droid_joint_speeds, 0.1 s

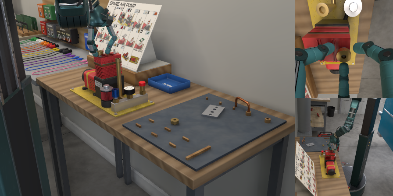R joints -102 42 68 -42 -107 -101, 40 513 188, 0 0 -100, -99 -16 0, 38, tips 0 -27 153, 24 14 153, -24 14 153. Torso joints 787. Base. Camera 253 -648 468, -3 93 -38, 100 2 -3

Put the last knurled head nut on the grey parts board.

[0.00, 0.00, 0.00, 0.00, 0.00, 0.00, 0.75, 0.000, 0.015, 0.000, -0.016, -0.008, 0.000, 0.016, -0.009, 0.000, 0.000, 0.000, 0.000, 0.00]
